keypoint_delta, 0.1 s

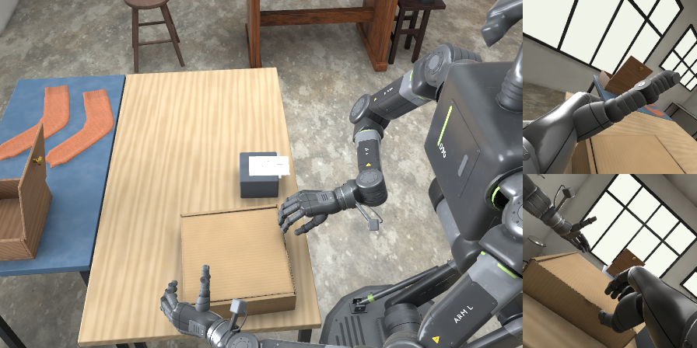R 75 987 743, -58 80 -11, -79 -59 -18, 30, tips 15 24 124, 21 69 126, 4 69 126, -12 70 122, -27 72 109. L -166 977 575, -18 32 93, 98 14 14, 44, tips 123 -19 41, 21 -77 125, 4 -78 125, -13 -78 121, -29 -103 103. Base. Camera 1088, 0 73 69, 100 0 0

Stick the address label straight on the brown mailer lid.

R520504525476486497488485501t500500500m500500500r500500500l500500500 L500487501507517492499507497t500500500i500500501m500500500r500500500l501498500 B500500500
